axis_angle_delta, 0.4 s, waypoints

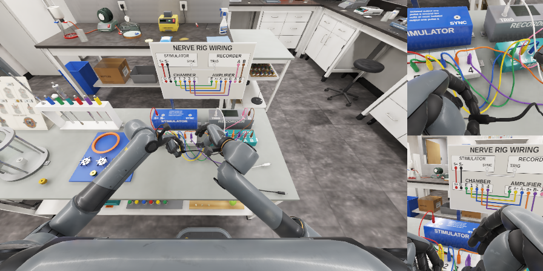R 463 18 207, 23 61 -76, 97 -6 25, 28, tips 17 25 123, 26 69 124, 6 68 125, -13 41 67. L 450 97 117, -36 -57 -74, -88 -3 46, 0, tips 16 -35 107, 25 -55 109, 6 -45 64, -14 -43 56. Base. Head 0 52. Camera 125 0 661, 62 0 -79, 0 -100 0

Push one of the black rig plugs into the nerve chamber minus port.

right position: 0.1 2.1 -2.1; rotation: 0.41 -0.64 -0.65 2.0; gripper: 2.7; thumb: 0.0 0.0 0.0; index: 0.0 0.0 0.1; middle: 0.0 0.0 0.0; ring: 0.0 0.0 0.0
left position: 1.5 -2.2 1.5; rotation: -0.86 0.50 -0.10 10.6; gripper: 0.0; thumb: 0.2 -0.9 -0.4; index: -0.1 0.8 -0.5; middle: 0.0 0.0 0.0; ring: 0.0 0.0 0.0
base: 0.0 0.0 0.0
